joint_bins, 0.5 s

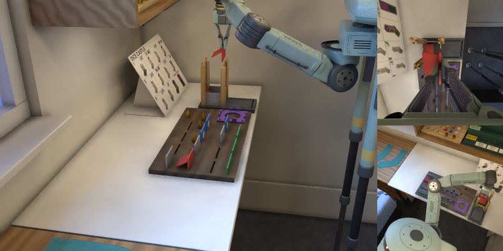R joints -26 117 74 88 61 102 20, 672 -220 294, 0 -6 -100, -100 1 0, 4. Torso joints 619. Base. Camera 410 1566 770, 21 -88 -43, -98 -22 -3

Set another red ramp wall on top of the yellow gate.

135 128 131 125 128 127 124 0 128 128 128 128
